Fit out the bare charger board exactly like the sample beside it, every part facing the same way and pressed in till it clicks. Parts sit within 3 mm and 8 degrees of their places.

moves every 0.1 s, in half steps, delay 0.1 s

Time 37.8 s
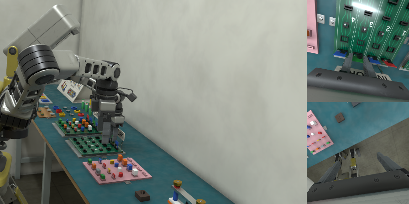C513 R468603542500600500526500403110e431539481 L466660691500600500452500588031e400582706

L498516499
L498520499
L496526501
L496530501
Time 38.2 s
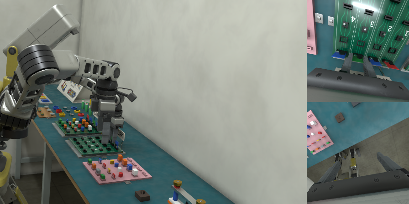C513 R468603542500600500526500403110e431539481 L466662691500600500452500588031e400583706

hold
hold
L496518501
L498510501
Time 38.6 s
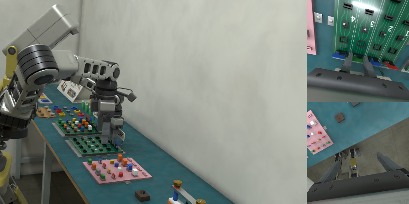C513 R468603542500600500526500403110e431539481 L466662691500600500452500588031e400583706

L500504500
L500498500
hold
hold
hold
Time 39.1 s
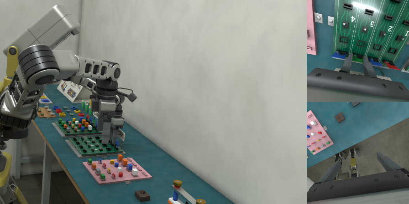C513 R468603542500600500526500403110e431539481 L466662691500600500452500588031e400583706

L500498500500500500510
hold
L500500500
hold
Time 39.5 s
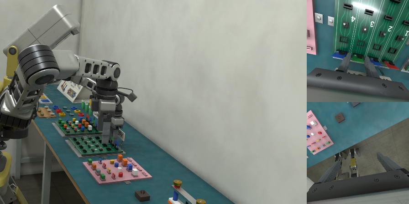C513 R468603542500600500526500403110e431539481 L466662691500600500452500588041e400583706

L500490500
L500468500
L501448490501504498500
L498442470500514500500
L498450441500540500500e508474494
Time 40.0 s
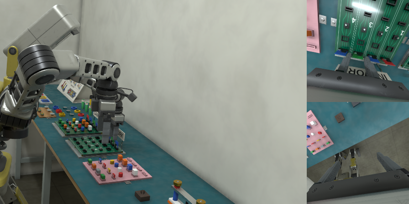C513 R468603542500600500526500403110e431539481 L466656690500600500453500588041e399581707

L497470412500578500500e524480488
L498488402500602500490e536488483
L502498409500610500500e541494480
L507500421500612500500e541494478
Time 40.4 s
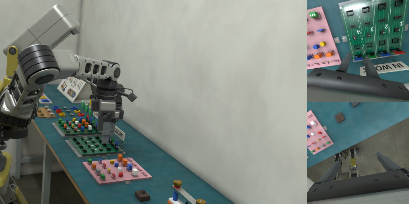C513 R468603542500600500526500403110e431539481 L466649674500600500501500600032e402577705

L512500428500614500500
L515500431500614500500
L518500436499612502500
L523500440499612502500
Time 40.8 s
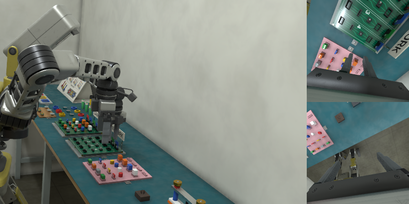C513 R468603542500600500526500403110e431539481 L468649658500600501574499567031e411576700

L528500443498612499500e545500467
L534500443498614499500
L540500445500614500500
L548504441500612500500
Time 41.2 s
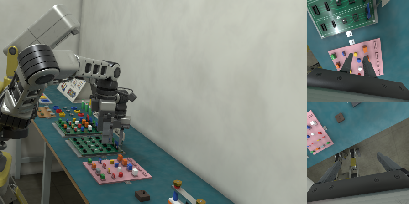C513 R468603542500600500526500403110e431539481 L474648646500600500600500491031e421577692

L558508439498612499500
L563522439498598499500
L564542441500572500500
L550550456500544500500
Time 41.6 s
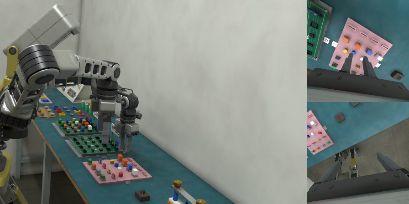C513 R468603542500600500526500403110e431539481 L485651633500600500564500423031e433581680

L527546478
L510530494501504498500
L502514499
hold
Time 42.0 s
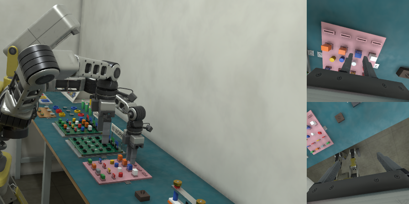C513 R468603542500600500526500403110e431539481 L492660627499600500548501412031e439587671

L499500502
hold
hold
hold
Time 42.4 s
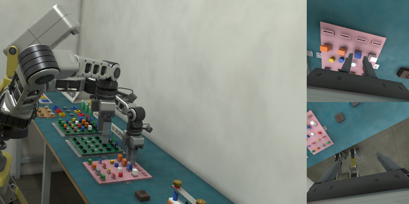C513 R468603542500600500526500403110e431539481 L492660627500600500548500412031e439587672

L500512500
L499524502
L498528501
L500524500e501504496
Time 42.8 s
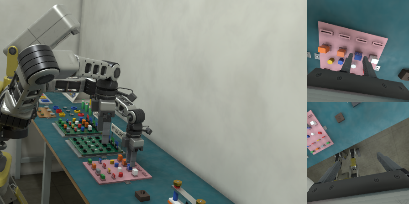C513 R468603542500600500526500403110e431539481 L492663627500600500548500412031e439589671

L500518500
L500512500
hold
L500502500
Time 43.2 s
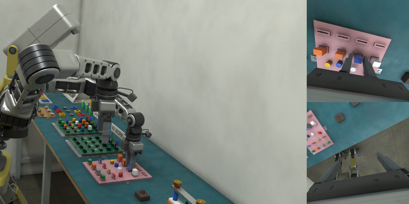C513 R468603542500600500526500403110e431539481 L492667627500600500548500412031e439590671

L500500500500500500469
hold
hold
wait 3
L499480502
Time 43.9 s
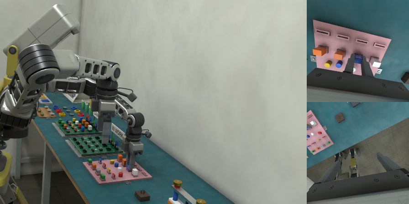C513 R468603542500600500526500403110e431539481 L492667627500600500548500412020e439590671

L496458507
L483446533
L464450561
L448468591
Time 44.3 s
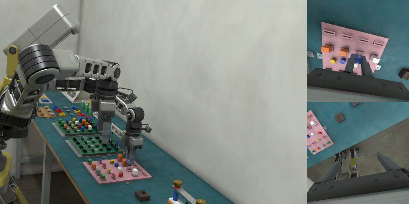C513 R468603542500600500526500403110e431539481 L491660630500600501548500412020e437586674

L437486609
L432498618
L431500620
L431500620
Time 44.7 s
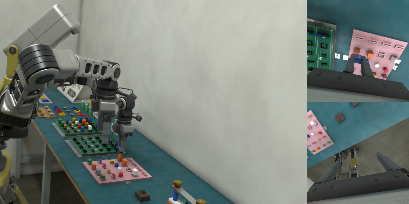C513 R468603542500600500526500403110e431539481 L478655651500600500548500412020e422582693

L431500620e399494559
L431500620
L432500618
L431500620
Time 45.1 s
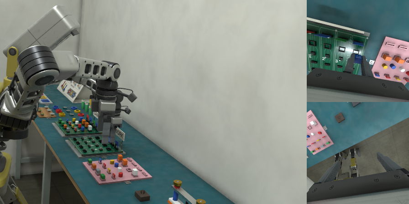C513 R468604542500600500526500403110e431540481 L464655677500600500548500412020e400582706

L434502619
L441508606
L448516589
L467524557
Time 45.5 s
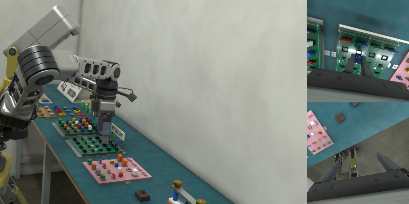C513 R468603542500600500526500403110e431540481 L450656701500600500548500412020e380585711

L487528525500500500500
L498520506
Le502494499
L500500500
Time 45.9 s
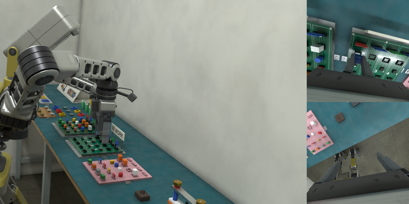C513 R468603542500600500526500403110e431540481 L445661709500600500548500412020e376587712

hold
hold
hold
hold
L500504500
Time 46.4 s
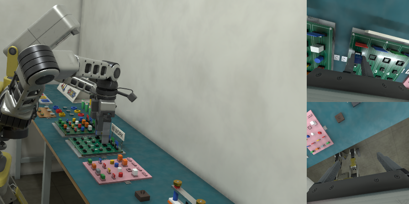C513 R468603542500600500526500403110e431539481 L445661709500600500548500412020e376586712

L500508500
L500512500
L498512499
L498516501
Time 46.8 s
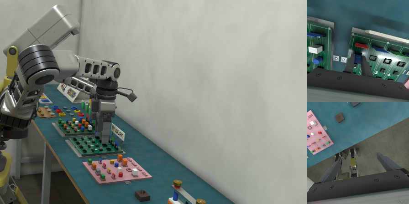C513 R468603542500600500526500403110e431539481 L445663709500600500548500412020e376586712

L496524501499500502500
L494538500
L490552499499500504500
L490550499
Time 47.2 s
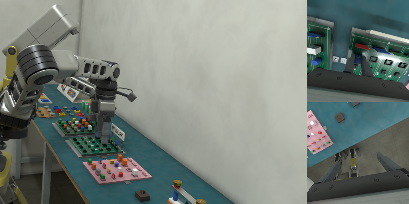C513 R468603542500600500526500403110e431539481 L445664709500600501548500412020e377587712

L490544499
L492528500
L496510501499500502500
L498502499
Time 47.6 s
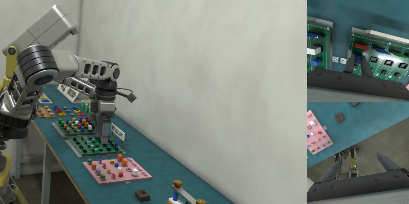C513 R468604542500600500526500403110e431539481 L445664709500600500548500412020e377587712

L500498500
L500496500500500500500
hold
hold
L500498500500500500511
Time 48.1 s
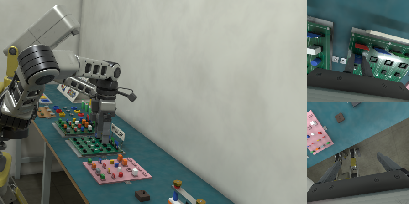C513 R468603542500600500526500403110e431539481 L445664709500600500548500412020e376587712

L500496500
L500480500
L501462496
L513446477
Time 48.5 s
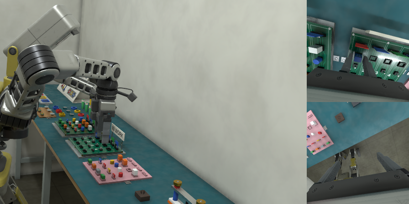C513 R468603542500600500526500403110e431539481 L445661709500600500548500412031e376587712

L528444452
L546458424e549482495
L556478403e574478489
L561492392
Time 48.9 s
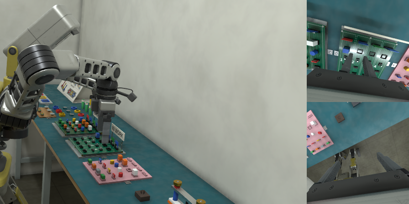C513 R468603542500600500526500403110e431539481 L452651697500600500548500412031e381584711

L563498391
L564502389
L563502391
L563504391e594494452
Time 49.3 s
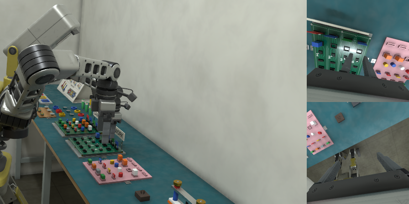C513 R468603542500600500526500403110e431539481 L466651674500600501548501412031e400581706

L560508394e593494443
L552524411
L540538430
L523540461
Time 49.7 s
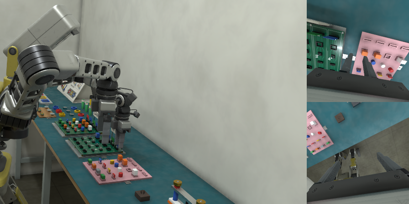C513 R468603542500600500526500403110e431539481 L478655653500600501548501412031e419581695

L511530484
L503518497
L500506500
hold
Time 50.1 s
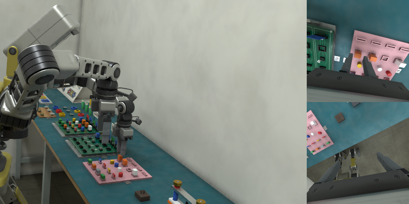C513 R468603542500600500526500403110e431539481 L480660650500600500548500412031e424584691

hold
hold
L500512500
L500524500
L500530500
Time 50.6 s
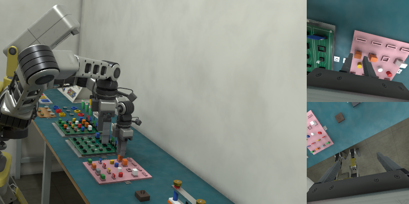C513 R468603542500600500526500403110e431539481 L480662650500600500548500412031e424585691

L500524500
L498518499
L500512500
hold
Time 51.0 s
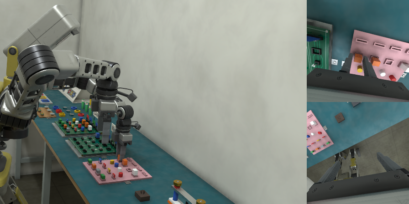C513 R468603542500600500526500403110e431539481 L480666650500600500548500412031e425587690

L500502500
L500500500500500500469
hold
hold
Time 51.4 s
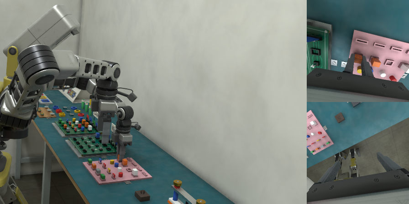C513 R468603542500600500526500403110e431539481 L480667650500600500548500412020e425588690

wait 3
L500484500
L497466503
L487456523
L473460546
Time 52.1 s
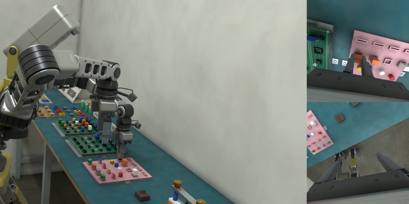C513 R468603542500600500526500403110e431539481 L480663650500600500548500412020e424586691

L456474575
L442490596e418486556
L438498605
L435500607
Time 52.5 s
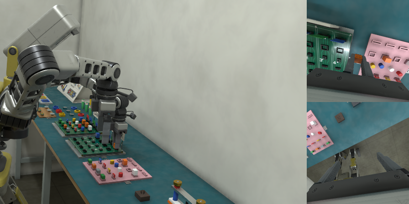C513 R468604542500600500526500403110e431540481 L471658665500600500548500412020e411583701

L435500607
L438500603
L448504591
L459510574
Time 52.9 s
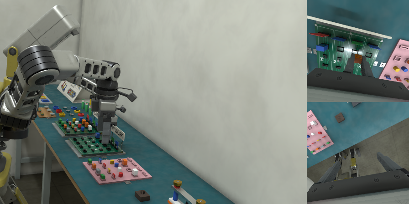C513 R468603542500600500526500403110e431540481 L458657687500600500548500412020e391584709

L473516544
L488518522
L496512505
L500506500
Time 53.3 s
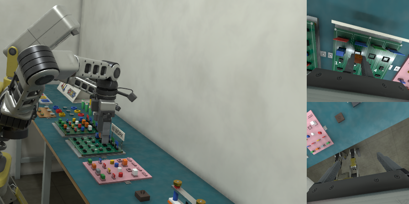C513 R468603542500600500526500403110e431540481 L451660698500600500548500412020e383586711

hold
L500500500
hold
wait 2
L502504501
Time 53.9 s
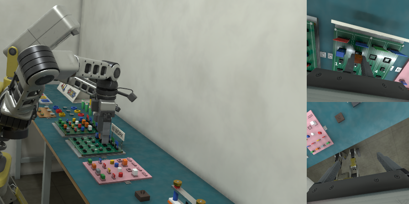C513 R468603542500600500526500403110e431540481 L451661698500600500548500412020e383586711

L502508501
L500510500
L498512499
L498516501
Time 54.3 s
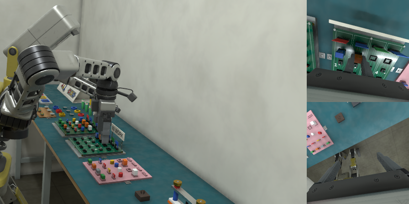C513 R468603542500600500526500403110e431540481 L451662698500600500548500412020e383586711

L496524501499500502500
L494538500e509502496
L489552501499500504500
L489554501
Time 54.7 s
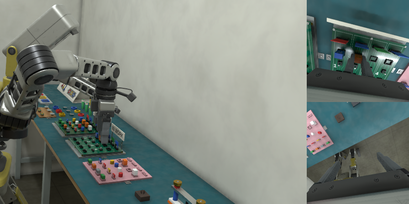C513 R468603542500600500526500403110e431539481 L451664698501600501548500412020e384586711

L491546502
L494528500
L496510501
L498502501499500502500
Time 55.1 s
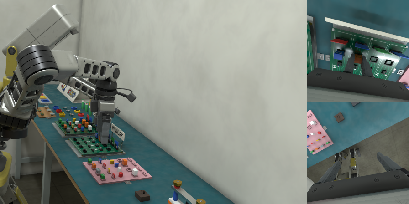C513 R468604542500600500526500403110e431539481 L451664698500600501548500412020e384586711

L500498500
L500496500
hold
hold
L500498500500500500511
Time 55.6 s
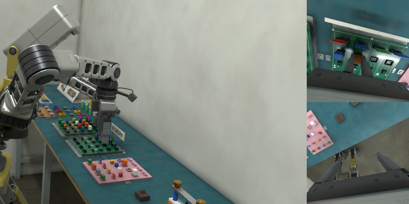C513 R468603542500600500526500403110e431539481 L451664698500600500548500412020e384586711

L500496500
L500480500
L501464498
L508460488
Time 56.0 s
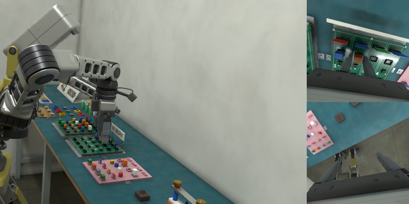C513 R468603542500600500526500403110e431539481 L451663698500600500548500412031e384586711

L517466469
L536480437
L552492411e576488482
L562500395e593486472
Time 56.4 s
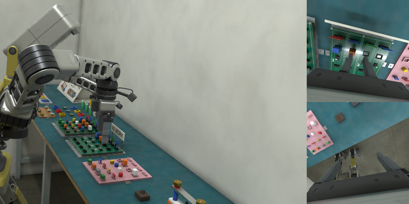C513 R468603542500600500526500403110e431539481 L455656691500600500548500412031e388584710

L565500392e598490463
L564500389e598496455
L564500389e596498446
L564500389e592502438
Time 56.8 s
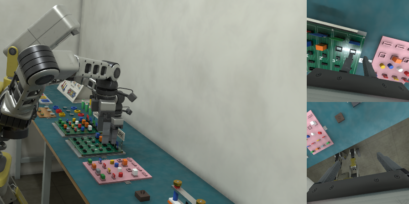C513 R468603542500600500526500403110e431539481 L469655668500600501548501412031e408582702

L563502393e585504432
L556508403e573506433
L547514420e561510436
L531520448
